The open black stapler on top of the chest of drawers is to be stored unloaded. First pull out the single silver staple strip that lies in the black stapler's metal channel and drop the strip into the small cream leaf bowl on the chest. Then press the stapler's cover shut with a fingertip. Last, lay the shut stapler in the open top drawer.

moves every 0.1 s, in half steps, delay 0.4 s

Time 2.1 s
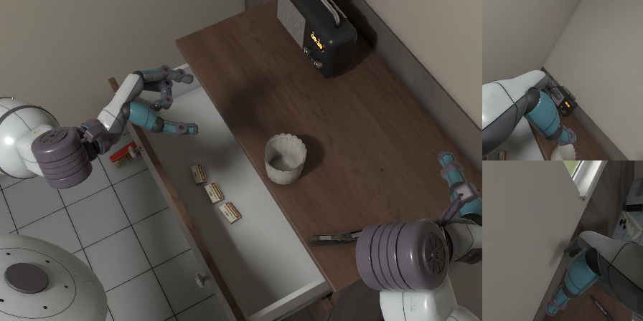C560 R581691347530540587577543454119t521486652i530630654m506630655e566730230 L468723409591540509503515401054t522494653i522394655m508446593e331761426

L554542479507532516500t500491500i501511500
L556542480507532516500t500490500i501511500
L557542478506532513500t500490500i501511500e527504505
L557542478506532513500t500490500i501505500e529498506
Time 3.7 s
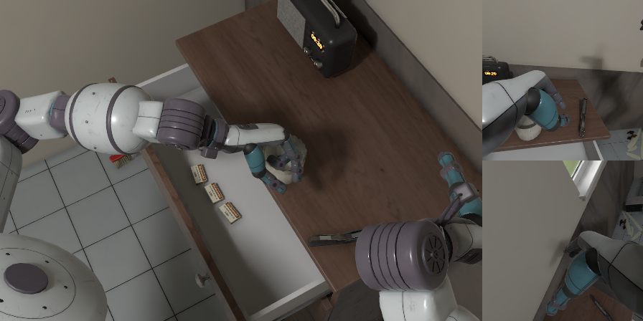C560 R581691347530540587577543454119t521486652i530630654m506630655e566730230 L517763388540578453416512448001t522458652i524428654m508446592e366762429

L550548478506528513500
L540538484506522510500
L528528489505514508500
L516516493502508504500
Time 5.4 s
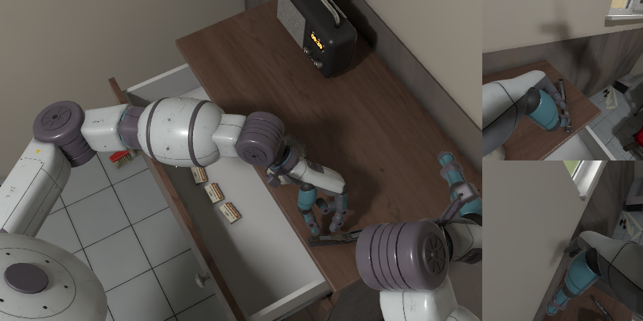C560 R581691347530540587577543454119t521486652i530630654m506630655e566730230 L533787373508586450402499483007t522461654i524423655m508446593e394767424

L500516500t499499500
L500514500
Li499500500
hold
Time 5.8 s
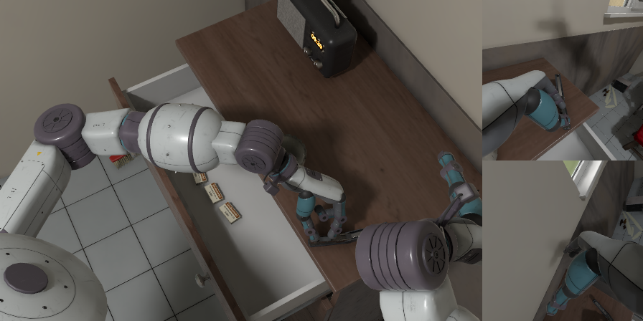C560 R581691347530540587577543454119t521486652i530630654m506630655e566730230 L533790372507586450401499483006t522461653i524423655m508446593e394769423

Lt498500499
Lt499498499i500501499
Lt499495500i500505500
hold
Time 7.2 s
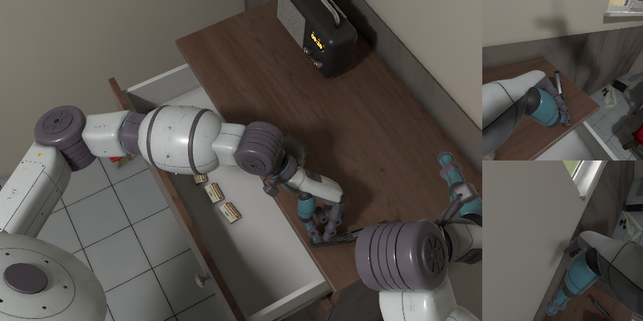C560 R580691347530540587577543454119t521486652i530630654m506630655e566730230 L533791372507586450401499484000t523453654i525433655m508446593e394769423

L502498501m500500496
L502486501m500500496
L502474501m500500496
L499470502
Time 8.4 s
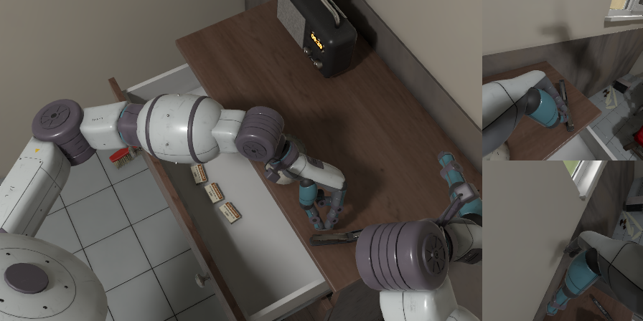C560 R581691347530540587577543454119t521486652i530630654m506630655e566730230 L533782377507587450401499484000t521453653i525433655m509446580e394764424

L493488517497492498500
L481474533491486495500
L469460549486480489500
L464454557483476485500
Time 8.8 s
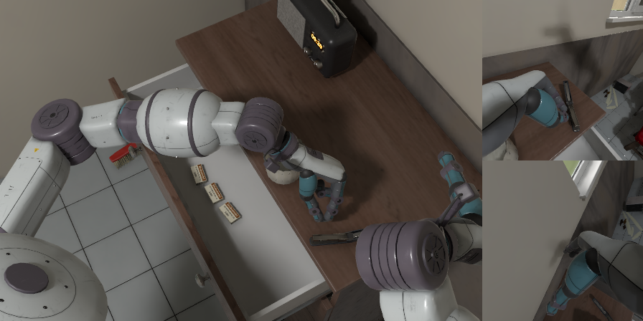C560 R581691347530540587577543454119t521486652i530630654m506630655e566730230 L533781379507586450401499483000t520454653i525433655m509444579e394764424

L460452564483474485500t502491497e424510515
L459458566480472486500e423512512
L458468568480472486500e420520509
L455482571480472486500e423528505
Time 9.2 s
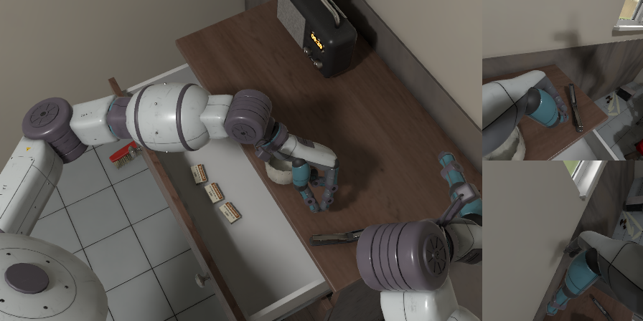C560 R581691347530540587577543454119t521486652i530630654m506630655e566731230 L529775387518582445404503472000t520454653i525433655m509444579e382766427

L454494573480472486500t501492498e423534501
L454510573480474486500t501491497e423542496
L461524563484480488500t502489497i502510497
L469536549489484491500t502491497i502508497
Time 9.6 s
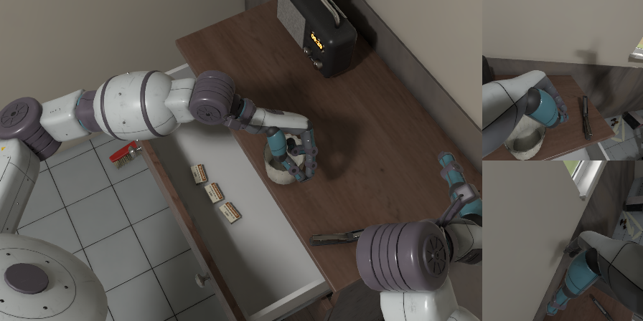C560 R581691347530539587577543454119t521486652i530630654m506630655e566731230 L521766401539571441413508452000t521453653i525433655m509444579e365770429

L482542531t502489496i502510496
L492542518t501492498i501508497
L498528508
hold
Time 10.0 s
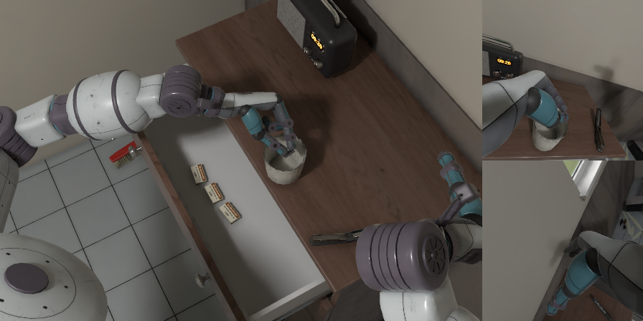C560 R580691347530539587577543454119t521486652i530630654m506630655e566731230 L512768416555559441423508436000t521453653i525433655m509444579e351779427

hold
hold
L500500500
Lt501492497
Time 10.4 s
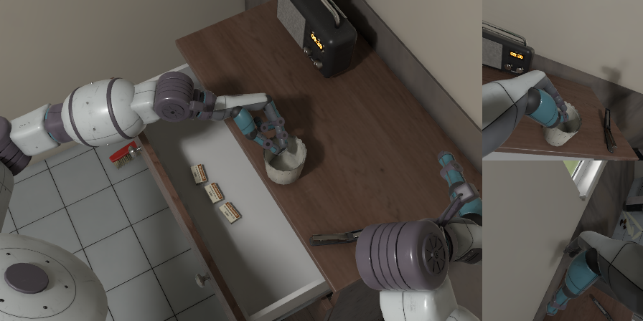C560 R581691347530540587577543454119t521486652i530630654m506630655e566730230 L511775419558557442425508434000t521453653i525433655m509444579e349783426

L500500500t501496498i500503498m500501503
Lt501504500i499494500m499502509
Lt500509500i498489500m499500510
Lt500510500i498488500m499500508
Lt500507500i499492500m500499504
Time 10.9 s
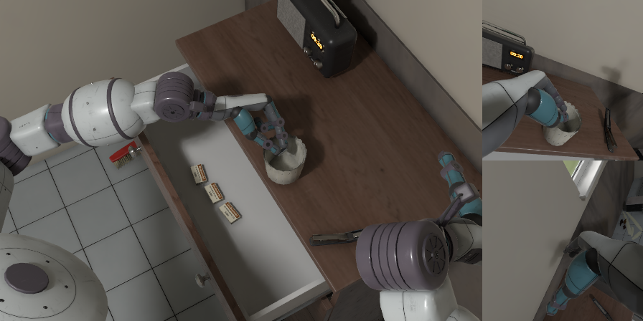C560 R581691347530540587577543454119t521486652i530630654m506630655e566730230 L511775419557557442425508434000t521454653i525433655m509444579e349783426

Lm500500503
hold
L501496498t500502500i500498500
L510478492499504502500t500505500i499495500m500501501
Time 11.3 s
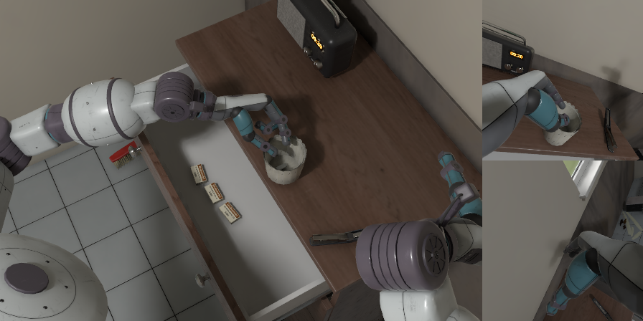C560 R581691347530540587577543454119t521486652i530630654m506630655e566730230 L511775419557557442425508434009t521463653i523421654m508445590e349783426

L522460483500508504500t500509500i499492500m500501501
L545454466500512507500t500511500i498490500e559458510
L565460450499516509500t500511500i498489500e584454508
L575472440498518511500t500511500i499489500e597462501
L578486435498516511500t500511500i499489500e601472495
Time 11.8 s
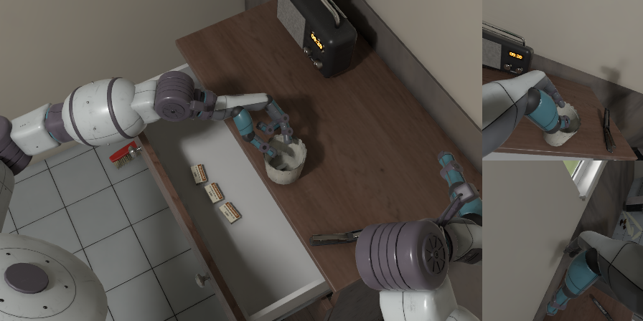C560 R580691347530540587577543454119t521486652i530630654m506630655e566730230 L512771418556558440424507436014t521466653i523417654m508445592e353780427

L577506436498516511500t500512500i500489500e598484488
L572532441498518511500t500512500i500489500e594498483
L565554450499518509500t500511500i500490500e579516480
L555566458499516509500e569524478
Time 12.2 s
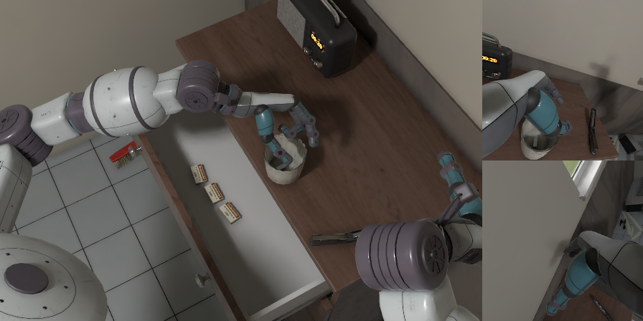C560 R581691347530540587577543454119t521486652i530630654m506630655e566730230 L525764407544561434416501446034t521479653i521404655m508446593e373772427

L543564467499514509500e557522478
L535554472498514508500e550520478
L527546479499512506500
L521538484500510504500
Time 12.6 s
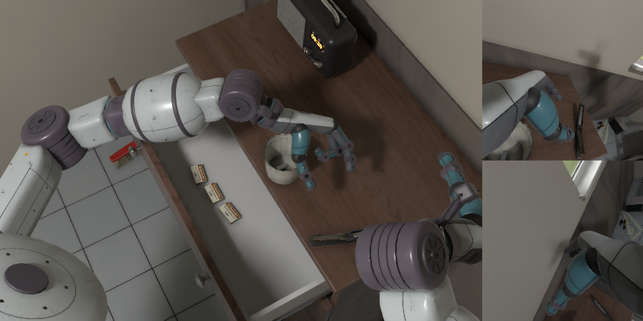C560 R581691347530540587577543453119t521486652i530630654m506630655e566730230 L540773394529563428410493458055t521493653i521391655m508446593e391774423

L511522493501506503500
hold
L498498499
hold
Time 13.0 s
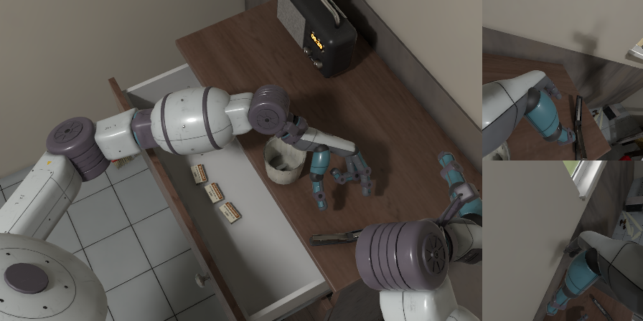C560 R581691347530540587577543454119t521486652i530630654m506630655e566730230 L547784389518563425406488467058t521495653i521389655m508446593e401778419

L499500497502500501500
L501504482506500501500
L503506464511500502500
L503508455514498504500
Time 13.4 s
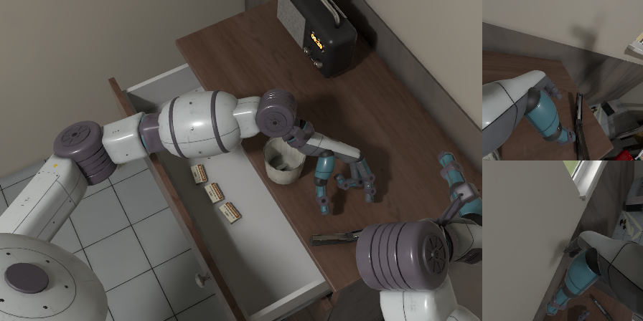C560 R581691347530540587577543454119t521486652i530630654m506630655e566731230 L547786388516563424406487469058t521495653i521389655m508446593e402778419

L501508454514498504500e504472505
L501510463512500500500e502478504
L501516475509502496500
L501518487504502493500
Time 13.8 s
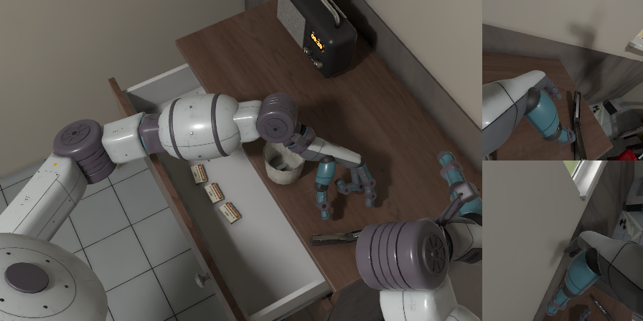C560 R581691347530540587577543454119t521486652i530630654m506630655e566730230 L548787383515568428406488468058t521495653i521389655m508446593e402776419

L500520493502502492500
L498520499501500491500
L499520497501502491500t499499500
L504516493499514495500
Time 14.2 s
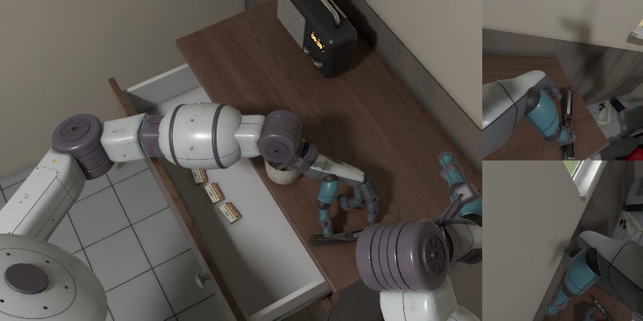C560 R581691347530540587577543454119t521486652i530630654m506630655e566731230 L548790376516573434406491467058t521495653i521389655m508446593e402774420

L510514487499526497500
L512512484499530497500t493499500e537500485
L509508485502530497500e529482490
L503502488507520488500t490498500e506478501
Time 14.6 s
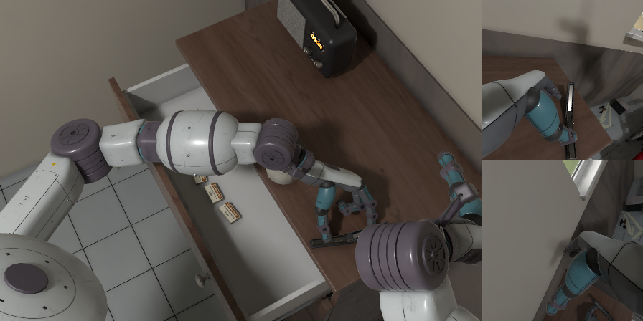C560 R580691347530540587577543454119t521486652i530630654m506630655e566731230 L548792376518572434405496470058t526496653i521389655m508446593e402779419

L498496492513510478500e481484512
L494494494517502471500t489497500
L493494496521500468500t488497500e458506517
L490494497522498467500t488497499i501500500e458506517
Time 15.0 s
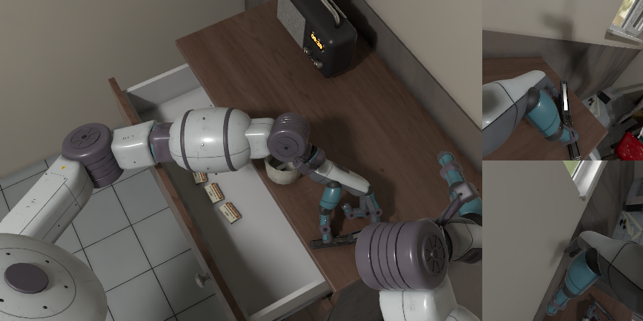C560 R581691347530540587577543454119t521486652i530630654m506630655e566730230 L549793373504572431400497491059t526496653i521389655m508446593e408776417

L490496497520496466500t486498499e456512516
L490498497519496467500e457516514
L490500497519496467500t485499499e458516512
L492500498520496466500
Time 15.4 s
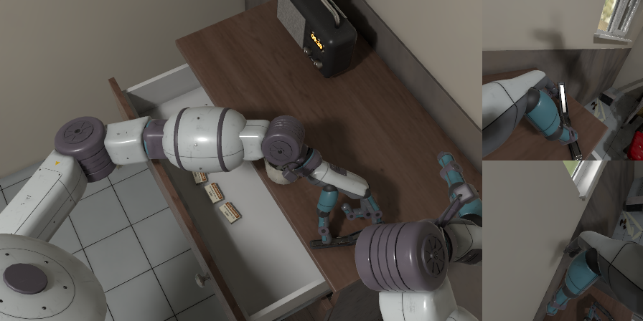C560 R580691347530539587577543454119t521486652i530630654m506630655e566731230 L548789372517579441402516494058t526495654i521389655m508446593e401773420

L489502498520494466500t485500498
L488504497520492466500t486502498
L490504497518494469500t487505498
L497498498512498484500t490508499e484522500
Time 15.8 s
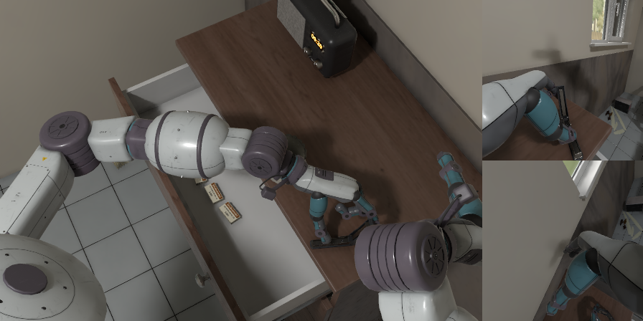C560 R580691347530539587578543454119t521486652i530630654m506630655e566731230 L546786371536581453408538494055t524493654i522389655m508446593e392774423

L504492500504500500500t492510499
L503488499499498513500t495511499
L498488496497494521500t499509499
L490488497497496521500t501508499e509452505
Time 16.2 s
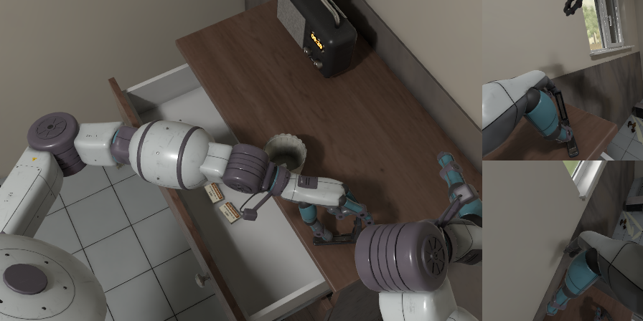C560 R580691347530539587577543454119t521486652i530630654m506630655e566731230 L544784371554577466417556496050t517487653i522389655m508446593e386778424

L487490499498498515500t503505500
L483496501499500509500t505503500
L481500500t508497501
L481500500499500502500t507495501
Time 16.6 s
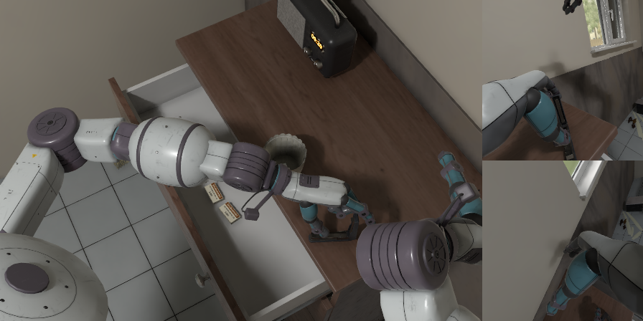C560 R581691347530540587577543454119t521486652i530630654m506630655e566730230 L544781370545582466411546493059t511497652i522389655m508446593e389769425

L479500499498500503500
L479500499497502505500
L478502501498502508500t501499500
L478504501498502508500
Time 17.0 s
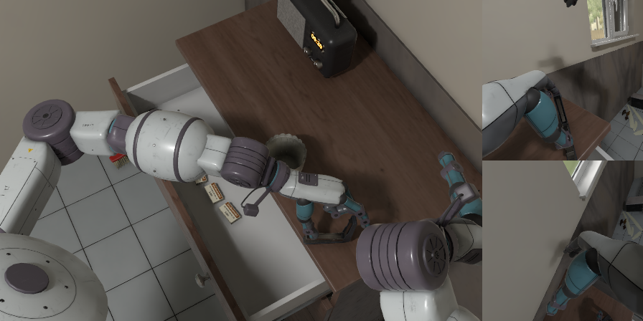C560 R581691347530540587577543454119t521486652i530630654m506630655e566731230 L540781370540585466409541493061t518499653i522389655m508446593e386767426

L477506500498502508500
L475508499497502505500e481494505
L474510501496500502500
L473512503496500502500
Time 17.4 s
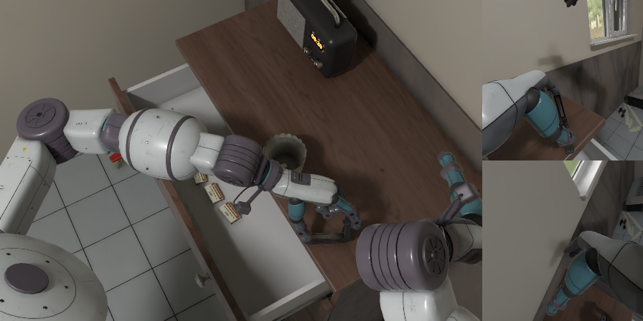C560 R581691347530540587577543454119t521486652i530630654m506630655e566731230 L535781370537586464407536493058t521496653i522389655m508446593e383766427

L472514500495502504500
L472512500495502509500
L474510501496502514500
L477508500496502519500
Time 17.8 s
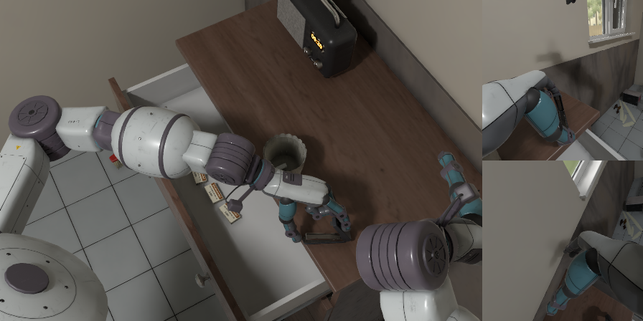C560 R581691347530540587577543454119t521486652i530630654m506630655e566731230 L529783370534586462406534492058t521495653i522389655m508446593e378766427

L481510500495502520500
L486510501495500520500
L490508501496500519500
L493506500497500517500e512474500
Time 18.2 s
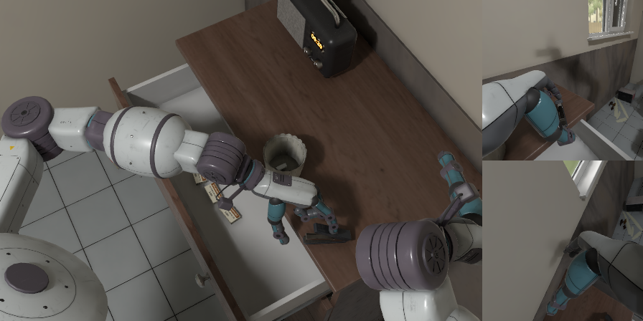C560 R581691347530540587577543454119t521486652i530630654m506630655e566731230 L523786370527587458404526492058t521495653i522389655m508446593e376765428

L496506500499502513500i499501500
L498506499
L500504500500500504500i499503500
L500504500
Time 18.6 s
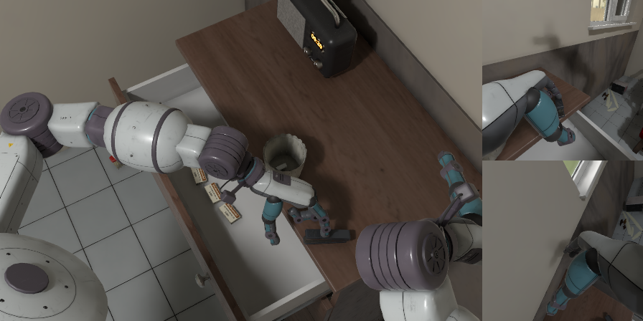C560 R581691347530540587577543454119t521486652i530630654m506630655e566730230 L519788370515588455401512492059t521495653i522387654m508446593e377761428

Li499504500
L500502500
L502486501i500504501
L505468503502500504500t500501500
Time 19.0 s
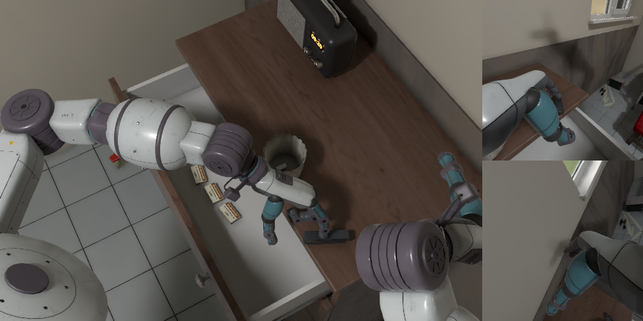C560 R581691347530540587577543454119t521486652i530630654m506630655e566731230 L519788370511589455401508492059t521495653i521387654m508446593e378760428

L525468508508502510500t500504500i500499501
L547476514514504515500t500508500i500491500
L563486519516506521500t500510500i500488499
L566490523517506522500t501510500i501488499e594440467
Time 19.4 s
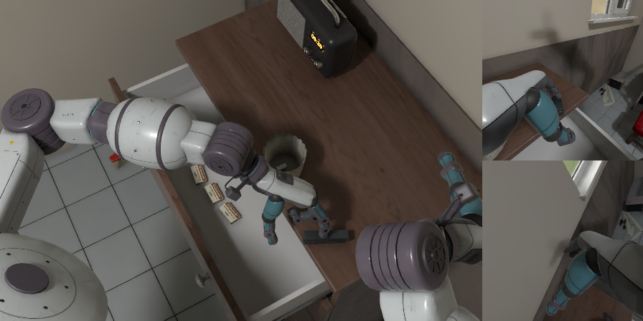C560 R581691347530540587577543454119t521486652i530630654m506630655e566731230 L519786370510589455401507492058t521495653i521389655m508446593e379758428

L554492518516504516500i500493499e577444469
L537492512512502512500t500504500e554464476
L517496507t500501500
L505498503504500500500
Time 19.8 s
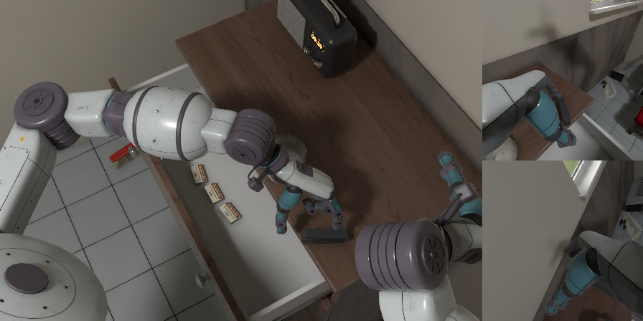C560 R581691347530540587577543454119t521486652i530630654m506630655e566730230 L529781374497593463400495496071t521505653i521380655m508446593e397747423

hold
hold
L500512488
L499524478
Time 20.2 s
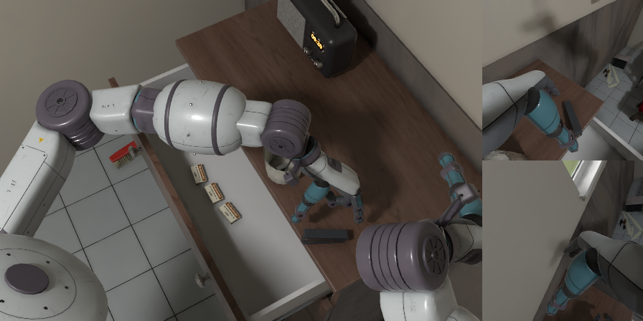C560 R581691347530540587577543454119t521486652i530630654m506630655e566731230 L535780377489595470401488497079t521510653i521375654m508446593e404742420

L498528476
L499526483
L499526490
L500524496
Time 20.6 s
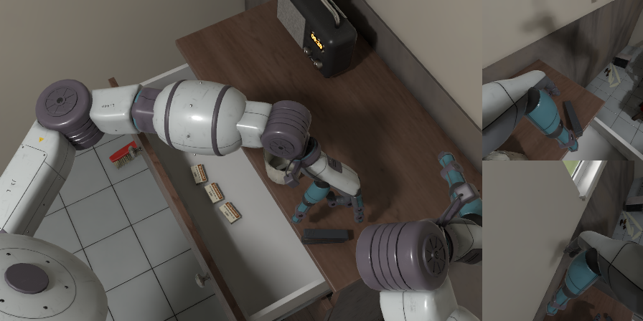C560 R581691347530540587577543454119t521486652i530630654m506630655e566731230 L535782375489595471401488497079t521509653i521375654m508446593e405743420

L500524500e497504501
L500522500e497504501
L500514500500498500500
hold
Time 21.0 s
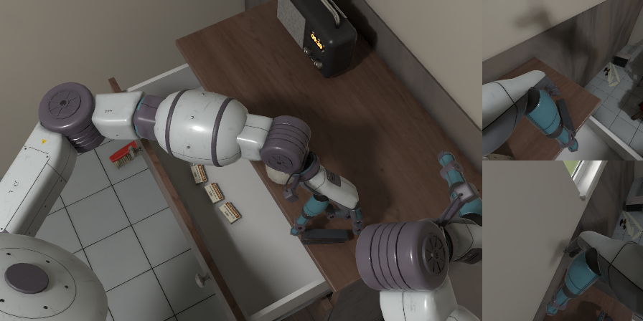C560 R581691347530540587577543454119t521486652i530630654m506630655e566731230 L535788372489595471401488497079t521509653i521375654m508446593e405746420

hold
hold
Lt500498500i500504500
Lt500494500i500507500
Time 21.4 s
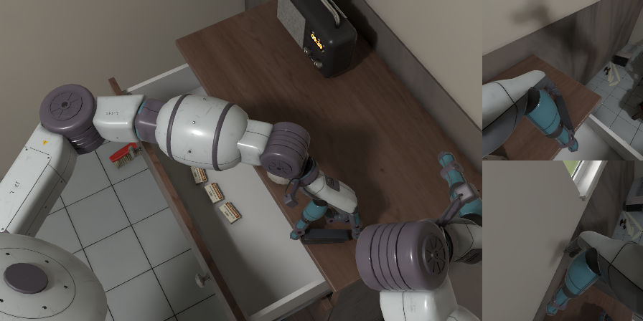C560 R581691347530540587577543454119t521486652i530630654m506630655e566731230 L535791372490595470401488496079t521509653i521375654m508446593e404746420

Li500507500
Lt500495500i500506500
Lt500495500i500507500
Lt500494500i500507500
Lt500499500i500502500
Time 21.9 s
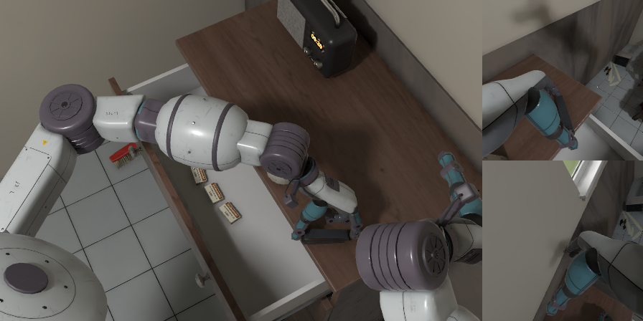C560 R581691347530540587577543454119t521486652i530630654m506630655e566731230 L535791372490595471401488496070t522504653i521382654m508446593e404746420

Lt500494501i501506501m500500499
Lt500489501i501512501m500500496
Lt500484501i501516501
L500498500m500500496
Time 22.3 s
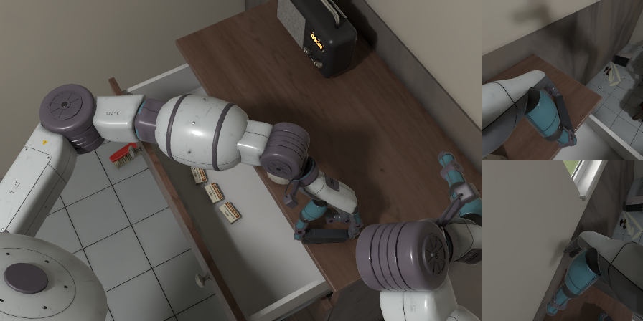C560 R581691347530540587577543454119t521486652i530630654m506630655e566731230 L535791372490595471401488496065t522501653i521387654m508446593e404746420

L500484500t501484501i501517501m500500496
L500468500m500500496
L500464500m500500496
L500470500
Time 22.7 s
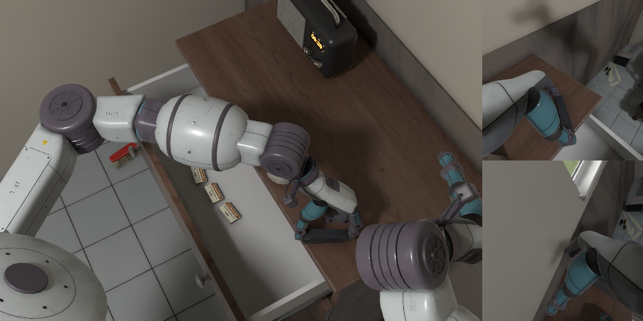C560 R581691347530540587577543454119t521486652i530630654m506630655e566731230 L535791372490595471401488496062t521499653i521388654m508446589e404746420

L500482500m500500496
hold
Lm500500496
hold
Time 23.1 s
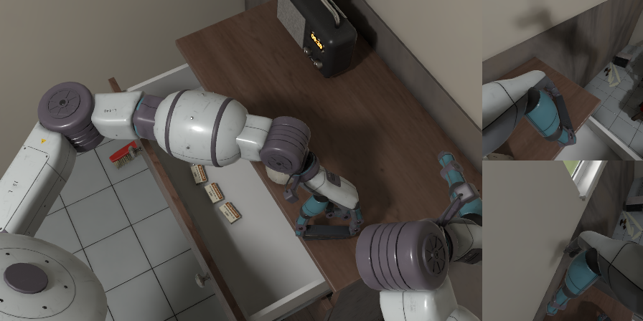C560 R581691347530540587577543454119t521486652i530630654m506630655e566731230 L535785372490595471401488496062t521499653i521388655m508446584e405743420

L497498501500502500500m500499498
L478498498500508500500
L453500498500514500500e466506515
L425500497498522499500e445514523
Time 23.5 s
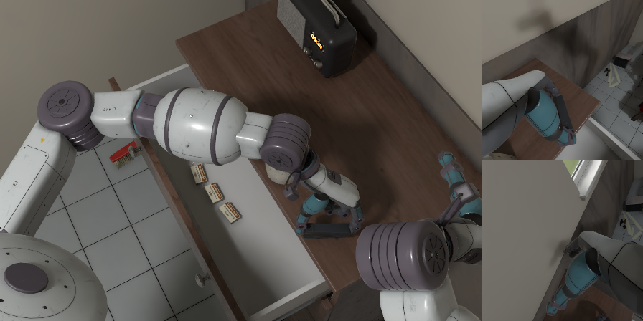C560 R581691347530540587577543454119t521486652i530630654m506630655e566731230 L535784372490595471401488496062t521499653i521388655m508445580e405743420

L405500495498528499500e434522526
L395500493500532500500e430524524
L393502492499534502500e429526521
L397516493499532502500e434534517
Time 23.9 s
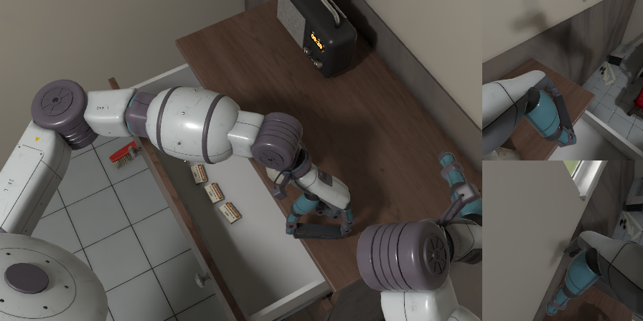C560 R581691347530540587577543454119t521486652i530630654m506630655e566731230 L525784371487595472401488506063t522499653i521388655m508445579e397745423

L408536494499530502500e441542514
L438566498498520503500e458550508
L469596498498510503500e477558503
L489608498e492562498
